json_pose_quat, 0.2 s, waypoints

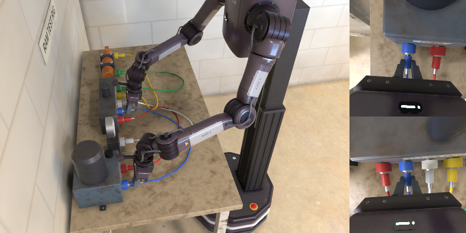R 569 -67 58, 29 0 -96, 1 -100 1, 18. L 569 363 61, 29 0 -96, -1 -100 0, 18. Base. Camera 536 1119 1088, -12 -72 -68, -99 17 -1
{"right": {"position": [0.569, -0.067, 0.058], "rotation": [0.003, 0.989, 0.006, 0.146], "gripper": 0.018}, "left": {"position": [0.569, 0.363, 0.061], "rotation": [0.001, -0.989, 0.007, -0.147], "gripper": 0.018}, "base": [0.000, 0.000, 0.000]}

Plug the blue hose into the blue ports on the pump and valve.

{"right": {"position": [0.592, -0.068, 0.060], "rotation": [0.001, 0.988, 0.004, 0.156], "gripper": 0.000}, "left": {"position": [0.591, 0.363, 0.064], "rotation": [0.001, -0.987, 0.005, -0.158], "gripper": 0.000}, "base": [-0.001, 0.000, 0.000]}
